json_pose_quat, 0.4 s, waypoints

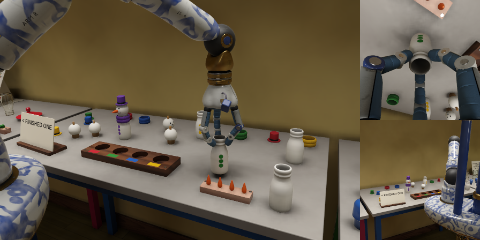R 314 -488 107, -1 -1 -100, 39 92 -1, 30, tips 0 -21 147, 20 11 146, -21 12 146. Base. Camera -381 -463 392, 94 11 -31, 10 -99 -4
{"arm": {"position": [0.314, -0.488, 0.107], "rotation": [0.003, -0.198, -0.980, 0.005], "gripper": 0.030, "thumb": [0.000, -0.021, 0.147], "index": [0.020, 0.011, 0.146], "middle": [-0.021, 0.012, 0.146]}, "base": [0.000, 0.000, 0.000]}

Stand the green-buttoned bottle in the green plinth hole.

{"arm": {"position": [0.314, -0.488, 0.113], "gripper": 0.014, "thumb": [0.000, -0.005, 0.139], "index": [0.003, 0.002, 0.137], "middle": [-0.002, 0.001, 0.136]}}
